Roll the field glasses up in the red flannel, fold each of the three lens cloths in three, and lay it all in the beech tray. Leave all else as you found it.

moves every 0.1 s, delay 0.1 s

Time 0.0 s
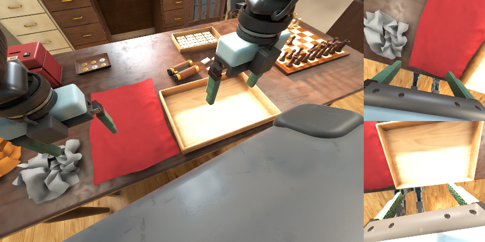C559 R529560311499600501589500546110e604486304 L447571285500600500589500546110e385514238 E473558

hold
E509498
E533495
E566489
E599484
E623480
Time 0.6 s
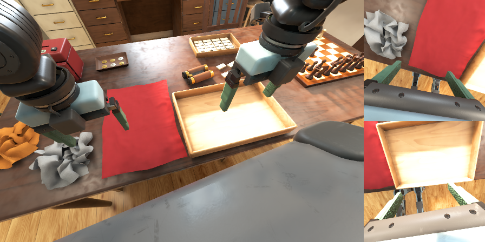C557 R540560305499600501595500531110e613486285 L455571292500600500595500531110e387514256 E482557

E634479
E629479
E608483
E574488
hold
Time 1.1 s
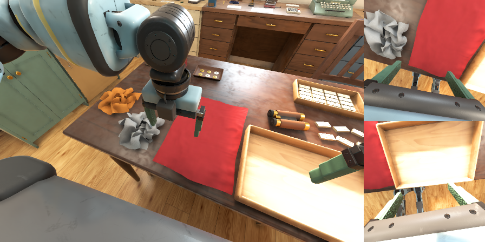C551 R574562264500600501594500466110e619487204 L499573306500600500594500466110e423516320 E520551

hold
hold
hold
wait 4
R500499500500501500500
R501499501501503501500
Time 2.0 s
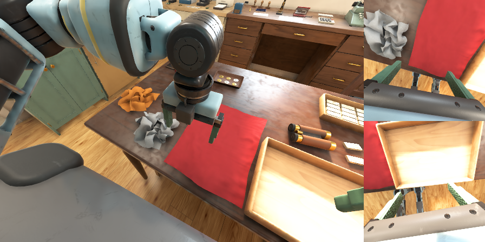C550 R576562257500600501590500457110e616488193 L505573306500600500590500457110e431516326 E525550

R502498502502505502500
R504497503502507504500e501502492
R504496503502509505500e501501490
R505494504503511505500e502503488
R506493505504514506500e502505487
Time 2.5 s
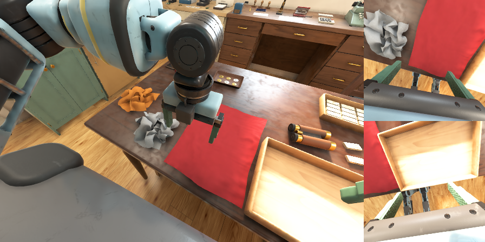C550 R578560258494600505584507447110e617489190 L505573306500600500590500457110e431516326 E525550

R507493505504515508500e503507485
R508491506504517509500e503507483
R509490507505519510500e503508482
R510489508505520512500e503510481
R511488509505521514500e504512480
